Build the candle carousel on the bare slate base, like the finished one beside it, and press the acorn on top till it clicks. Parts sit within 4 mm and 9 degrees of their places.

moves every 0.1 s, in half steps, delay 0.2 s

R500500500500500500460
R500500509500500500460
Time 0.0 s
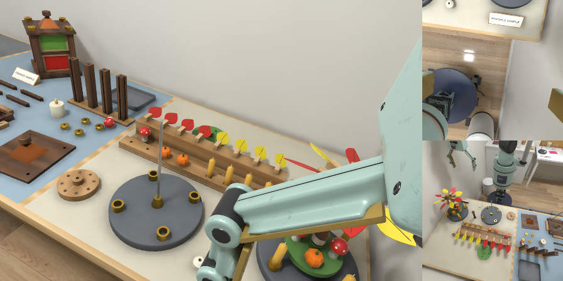C536 R532555270500600500591500458176e466378240

R497500521500500500460
R497502547500500500460
R493504575500500500460
R491508601500500500460
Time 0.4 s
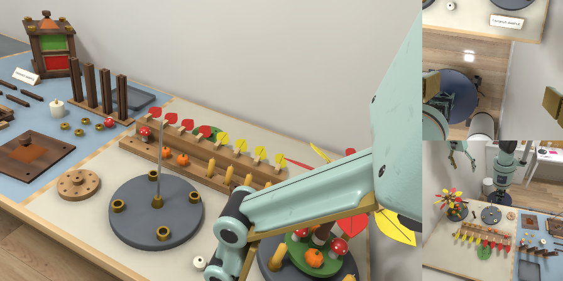C536 R532555275500600500591500458148e466378242

R487508621500500500460
R487506630503500501460
R487508634504500500460
R489508633505500502460
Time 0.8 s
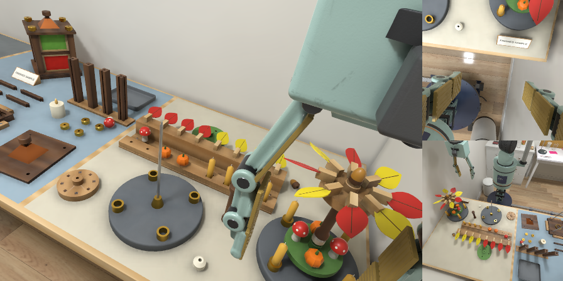C536 R530556298501600498590499457090e468382254

R486508632505498502467
R487508634
R485508633
R487510634
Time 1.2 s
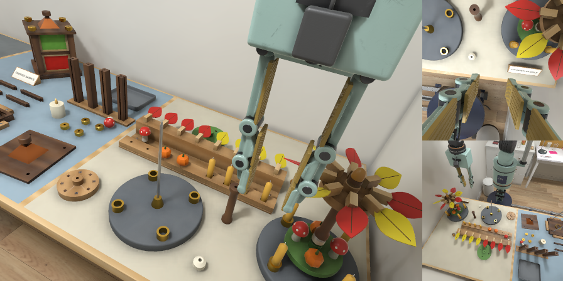C536 R528558321501600497591498458043e470386266

R489512633
R489514633
R486518632
R486522632
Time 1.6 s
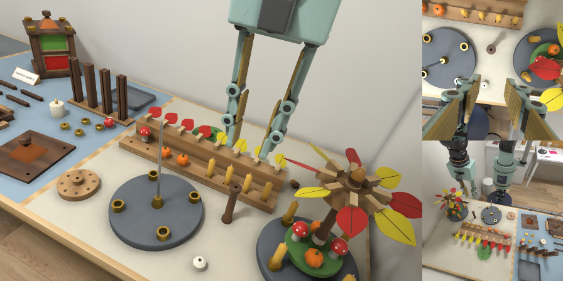C536 R525560349500600498591499458043e471392282

R488526632
R491526632
R489526633
R488528632
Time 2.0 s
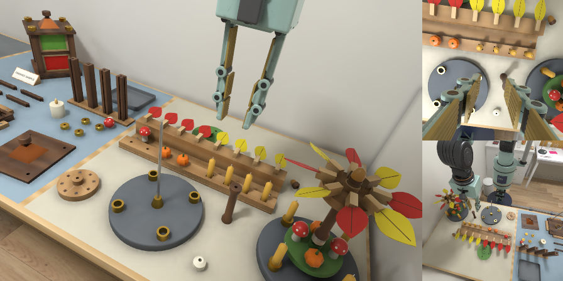C536 R522565379500600498591499458043e473405304

R490530631
R490528631
R490528631
R489526624
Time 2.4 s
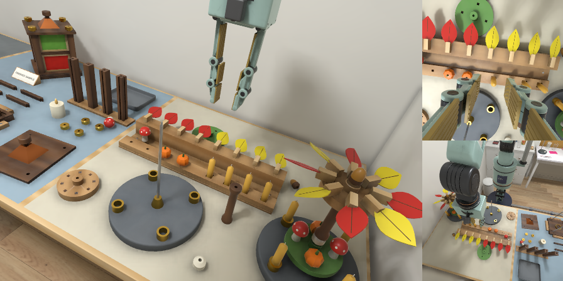C536 R520569403500600498591499458043e474416317

R491526615
R492522596
R496516576
R497512555
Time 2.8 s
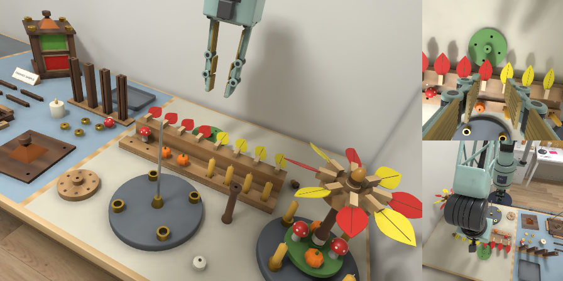C536 R517575429500600498591499458043e474435336

R500508536
R500504518
hold
R501498502
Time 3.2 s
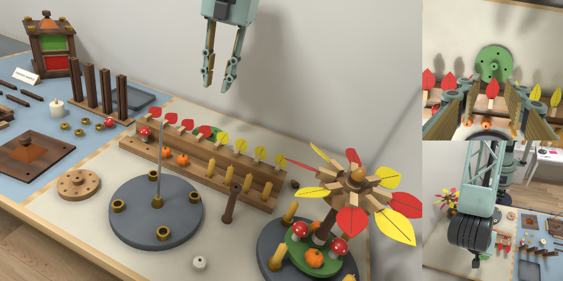C536 R517577438500600499591499458043e473441341

hold
hold
hold
R500500500
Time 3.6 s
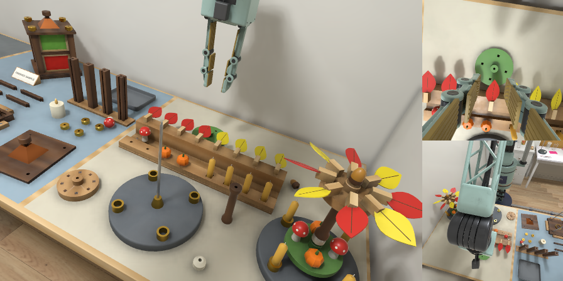C536 R517577438500600500591500458043e473441341

R500508500e500508500
R500522500e500522500
R500538500e500538500
R500548500e501546502
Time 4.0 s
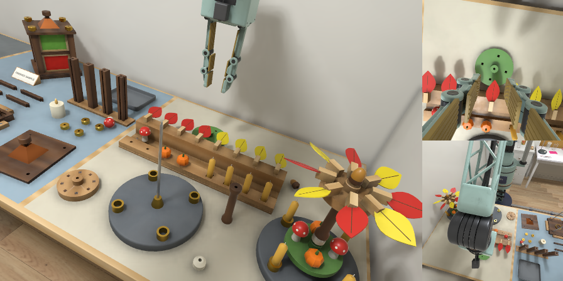C536 R517579438500600500591500458043e473442341

R500556500e502550504
R500552500e501546502
R500546500e500544500
R500542500e500544500
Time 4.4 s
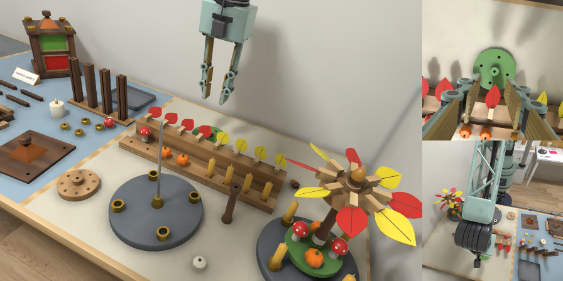C536 R517590438500600500591500458043e474452341

R500544500e500544500
R500544500e500544500
R500542500e500544500
R500542500e500544500
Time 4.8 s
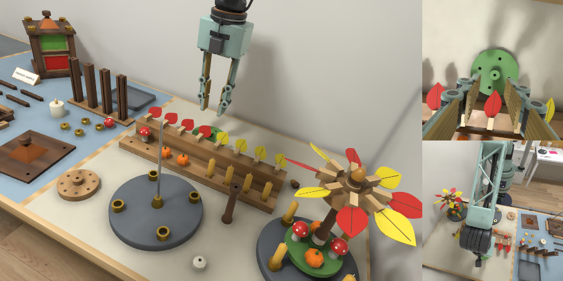C536 R517599438500600500591500458043e474461341

R500546500e500546500
R500542500e500544500
R500536500e499540498
R500522500e498530496
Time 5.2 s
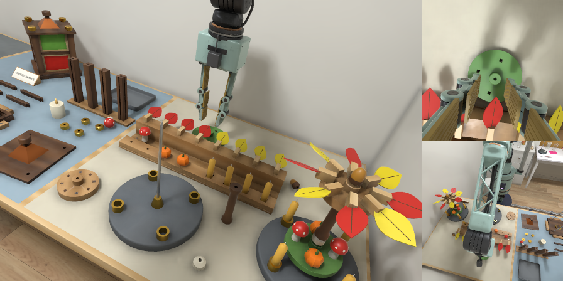C536 R517606438500600500591500458043e474468341

R500508500
hold
hold
hold
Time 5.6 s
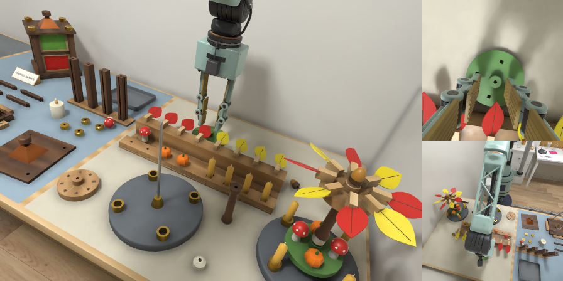C536 R517610438500600500591500458043e473474341

hold
R504508498
R506516499500502500500
R508528498
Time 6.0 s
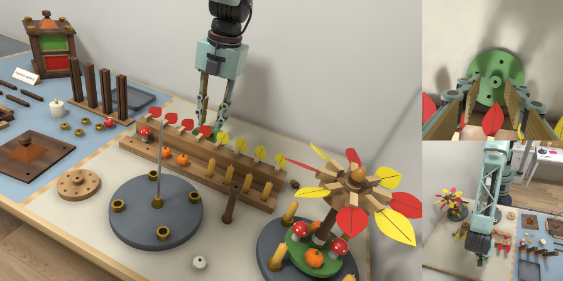C536 R517611438500600500591500458043e473475341

R504530500
R502526499
R500516500500500500469
R499508498
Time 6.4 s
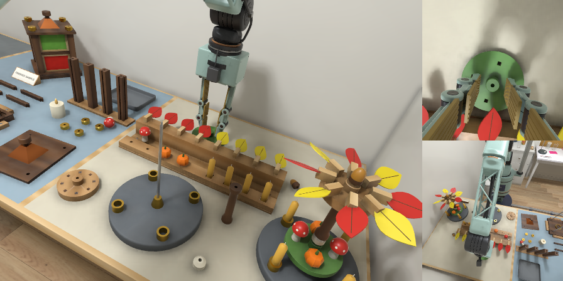C536 R518616438500600500590500457043e475477342

R500504500
hold
hold
hold
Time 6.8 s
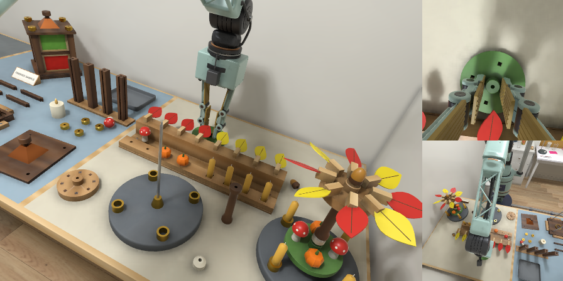C536 R518617438500600500590500457023e475478342

R500500500
R501492502
R504484507
R512484523
R521492541
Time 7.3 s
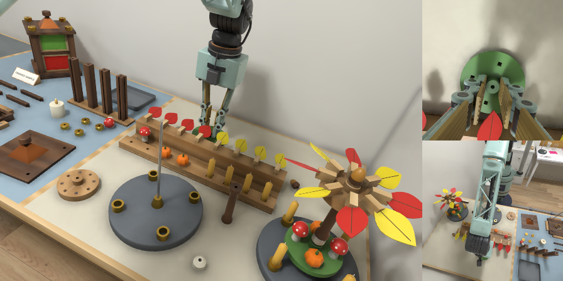C536 R518616438500600500590500457023e475477342

R524498551
R522492547
R514470533
R507446514
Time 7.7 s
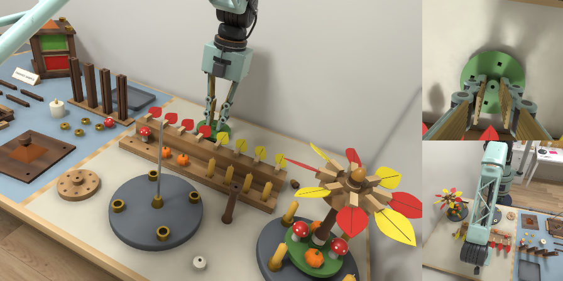C536 R522614447499600499590500457023e477487347

R498418496
R493404481
R483400457500498500500
R476400436498496501500
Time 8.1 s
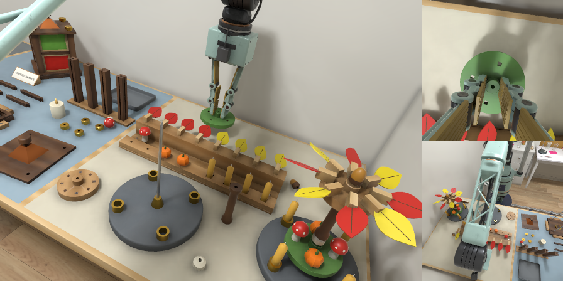C536 R523602448500600500590500457023e477484346

R470400423
R468400420496496502500
R467402418
R467402418495496503500
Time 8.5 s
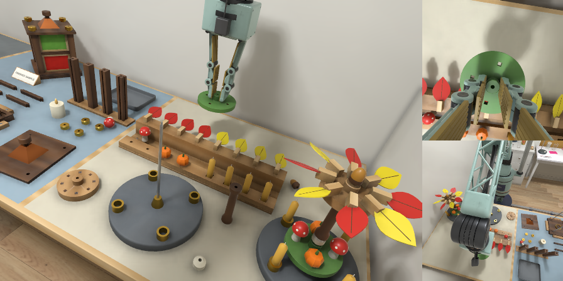C536 R517579433501600502591500460023e469459329

R467402418495496503500
R466406414495496503500
R463420404495496503500
R458438396495496503500
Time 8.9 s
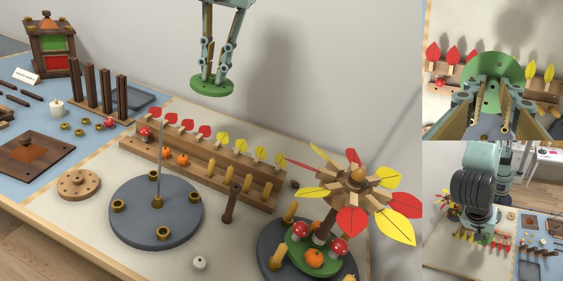C536 R510559416501600502593500462023e462440312

R456464386496496502500
R453482380496496502500
R452498379495496503500
R451506381495494503500
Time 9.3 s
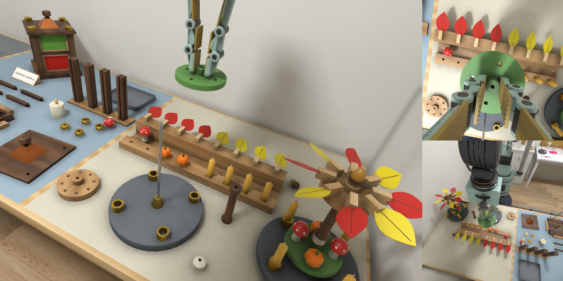C536 R503551396501600502593500464023e456428296

R456512390
R461510401494496501500
R469510421
R476510438495498503500
